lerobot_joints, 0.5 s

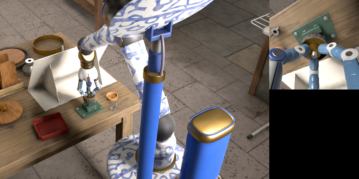R joints -5 28 0 101 0 51 -30, 522 39 910, -1 0 -100, 81 58 -1, 18, tips 0 -16 146, 15 8 146, -15 9 146. Torso joints 498. Base. Camera -637 643 1968, 63 -47 -62, -57 -82 4
{"j1.pos": -4.8, "j2.pos": 28.3, "j3.pos": 0.2, "j4.pos": 100.8, "j5.pos": -0.4, "j6.pos": 51.3, "j7.pos": -30.3, "grip.pos": 13, "thumb_x.pos": 0.0, "thumb_y.pos": -16.5, "thumb_z.pos": 145.6, "index_x.pos": 14.8, "index_y.pos": 8.4, "index_z.pos": 145.6, "middle_x.pos": -15.4, "middle_y.pos": 8.8, "middle_z.pos": 145.6, "t1.pos": 497.9, "forward.pos": 0.0, "left.pos": 0.0, "turn_left.pos": 0.0}

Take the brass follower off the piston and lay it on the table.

{"j1.pos": -4.0, "j2.pos": 23.5, "j3.pos": 0.2, "j4.pos": 97.5, "j5.pos": -0.4, "j6.pos": 59.4, "j7.pos": -31.2, "grip.pos": 2, "thumb_x.pos": 0.0, "thumb_y.pos": -6.4, "thumb_z.pos": 141.5, "index_x.pos": 1.6, "index_y.pos": 1.2, "index_z.pos": 139.4, "middle_x.pos": -2.3, "middle_y.pos": 1.6, "middle_z.pos": 138.6, "t1.pos": 497.9, "forward.pos": 0.1, "left.pos": 0.0, "turn_left.pos": 0.0}
